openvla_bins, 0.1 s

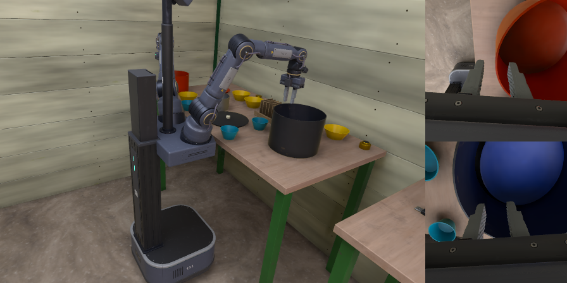R 385 -210 1466, -6 90 44, 68 36 -64, 30. L -370 -545 2182, -7 90 44, 88 -15 45, 34. Base. Camera 681, 6 -90 -44

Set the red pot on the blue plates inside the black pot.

128 128 128 128 128 128 69 128 135 132 128 128 128 78 128 128 128
